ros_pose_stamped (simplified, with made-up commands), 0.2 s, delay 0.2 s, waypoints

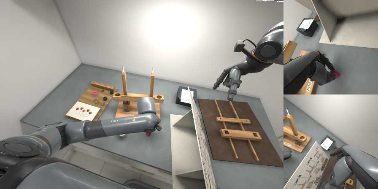R 523 -191 336, -46 8 -88, 89 6 -46, 70, tips 17 -13 122, 29 103 124, 6 44 75, -13 40 67. L 407 67 61, -35 22 -91, -79 46 41, 0, tips 17 -38 124, 25 -58 124, 6 -45 64, -14 -43 56. Base. Head 17 49. Camera 125 23 684, 63 19 -75, 29 -96 0
right_pose: {position: {x: 0.5228, y: -0.1911, z: 0.3358}, orientation: {x: -0.670, y: -0.702, z: 0.135, w: 0.200}}
right_gripper: {position: 0.0703}
right_thumb: {thumb_x: 0.0169, thumb_y: -0.0130, thumb_z: 0.1217}
right_index: {index_x: 0.0288, index_y: 0.1035, index_z: 0.1244}
right_middle: {middle_x: 0.0056, middle_y: 0.0441, middle_z: 0.0752}
right_ring: {ring_x: -0.0131, ring_y: 0.0402, ring_z: 0.0667}
left_pose: {position: {x: 0.4075, y: 0.0674, z: 0.0612}, orientation: {x: 0.488, y: -0.847, z: -0.186, w: 0.100}}
left_gripper: {position: 0.0000}
left_thumb: {thumb_x: 0.0169, thumb_y: -0.0377, thumb_z: 0.1237}
left_index: {index_x: 0.0245, index_y: -0.0582, index_z: 0.1244}
left_middle: {middle_x: 0.0056, middle_y: -0.0448, middle_z: 0.0637}
left_ring: {ring_x: -0.0136, ring_y: -0.0431, ring_z: 0.0561}
base: {forward: 0.0000, left: 0.0000, turn_left: 0.000}
head: {pan: 0.296, tilt: 0.855}

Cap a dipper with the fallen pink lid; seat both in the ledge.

right_pose: {position: {x: 0.5227, y: -0.1906, z: 0.3358}, orientation: {x: -0.669, y: -0.702, z: 0.133, w: 0.203}}
right_gripper: {position: 0.0700}
right_thumb: {thumb_x: 0.0171, thumb_y: -0.0132, thumb_z: 0.1216}
right_index: {index_x: 0.0295, index_y: 0.1057, index_z: 0.1234}
right_middle: {middle_x: 0.0056, middle_y: 0.0441, middle_z: 0.0751}
right_ring: {ring_x: -0.0133, ring_y: 0.0402, ring_z: 0.0661}
left_pose: {position: {x: 0.4077, y: 0.0698, z: 0.0596}, orientation: {x: 0.478, y: -0.870, z: -0.001, w: 0.123}}
left_thumb: {thumb_x: 0.0185, thumb_y: -0.0452, thumb_z: 0.1214}
left_index: {index_x: 0.0235, index_y: -0.0511, index_z: 0.1221}
left_middle: {middle_x: 0.0056, middle_y: -0.0449, middle_z: 0.0637}
left_ring: {ring_x: -0.0134, ring_y: -0.0432, ring_z: 0.0561}
